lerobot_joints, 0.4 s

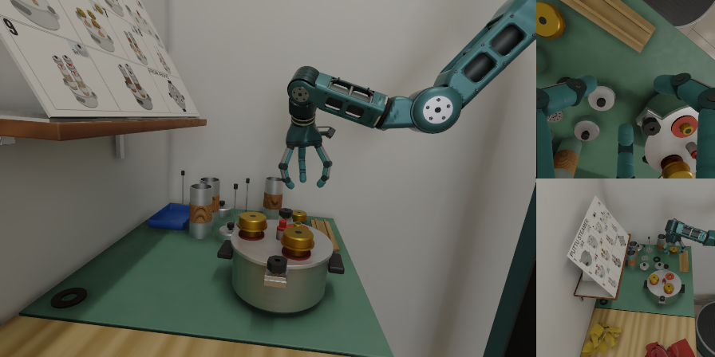R joints 9 28 78 -40 -101 -112, 495 -136 180, -13 3 -99, -1 100 3, 67, tips 0 -42 152, 36 21 152, -36 21 152. Torso joints 827. Base. Camera 576 568 341, 2 -97 -22, -100 -4 7
{"j1.pos": 9.2, "j2.pos": 27.6, "j3.pos": 77.8, "j4.pos": -40.0, "j5.pos": -101.5, "j6.pos": -112.4, "grip.pos": 46, "thumb_x.pos": 0.0, "thumb_y.pos": -42.3, "thumb_z.pos": 152.0, "index_x.pos": 35.9, "index_y.pos": 20.7, "index_z.pos": 152.0, "middle_x.pos": -36.4, "middle_y.pos": 21.0, "middle_z.pos": 152.0, "t1.pos": 826.7, "forward.pos": 0.0, "left.pos": 0.0, "turn_left.pos": 0.0}

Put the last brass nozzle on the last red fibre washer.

{"j1.pos": 9.0, "j2.pos": 27.6, "j3.pos": 78.1, "j4.pos": -40.1, "j5.pos": -101.7, "j6.pos": -112.5, "grip.pos": 45, "thumb_x.pos": 0.0, "thumb_y.pos": -42.5, "thumb_z.pos": 152.1, "index_x.pos": 36.2, "index_y.pos": 20.7, "index_z.pos": 152.0, "middle_x.pos": -36.7, "middle_y.pos": 21.0, "middle_z.pos": 152.1, "t1.pos": 820.1, "forward.pos": 0.0, "left.pos": 0.0, "turn_left.pos": 0.0}
